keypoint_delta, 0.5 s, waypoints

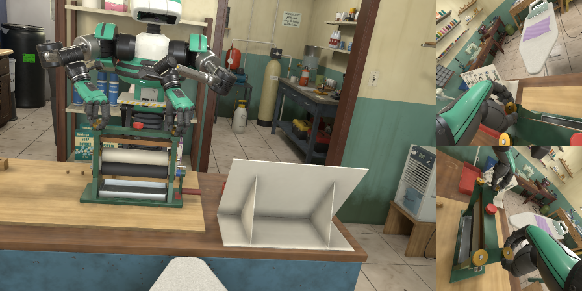R -347 351 1149, -1 100 -1, 88 1 -48, 20, tips 15 30 124, 24 65 125, 7 64 125, -10 40 61, -21 40 55. L -99 351 1178, 0 100 0, -68 1 74, 19, tips 17 -29 123, 23 -63 125, 6 -64 124, -10 -40 63, -21 -39 57. Base. Camera 630, 4 31 95, 99 -12 0

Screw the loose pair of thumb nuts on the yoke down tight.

R501498499535501508468500494t501506499i499497499m499496498r500501497l500501497 L503500500532501495464501507t499484495i499508498m500507497r500500496l500500496 B500500500
